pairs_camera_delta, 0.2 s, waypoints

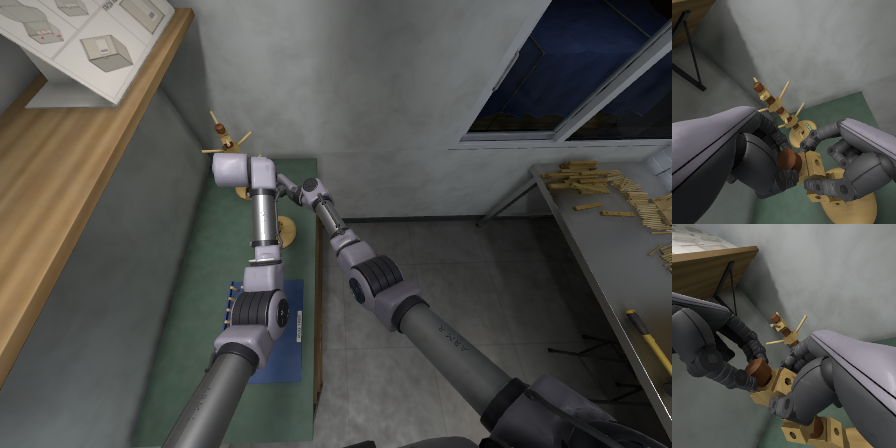R -255 -108 756, -94 29 16, -20 -88 43, 28, tips 15 24 124, 22 67 125, 5 67 125, -12 43 56, -28 40 51. L -270 -121 715, 0 44 90, 49 78 -38, 24, tips 16 -28 124, 22 -68 125, 5 -65 125, -12 -41 58, -27 -38 54. Base. Camera 965, 0 -44 -90

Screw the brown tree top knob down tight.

R: position x=+0 y=+1 z=+0 rotation rx=-0.1 ry=-0.1 rz=-0.1 grip=-15 thumb thumb_x=+3 thumb_y=+30 thumb_z=-10 index index_x=-1 index_y=-16 index_z=-5 middle middle_x=+0 middle_y=-16 middle_z=-6 ring ring_x=+0 ring_y=+0 ring_z=+0 little little_x=+0 little_y=-1 little_z=+0 | L: position x=+1 y=+4 z=+6 rotation rx=+0.0 ry=+8.9 rz=+17.9 grip=-15 thumb thumb_x=+3 thumb_y=-30 thumb_z=-11 index index_x=-1 index_y=+15 index_z=-4 middle middle_x=+0 middle_y=+14 middle_z=-6 ring ring_x=+0 ring_y=-1 ring_z=-2 little little_x=+0 little_y=-1 little_z=-1
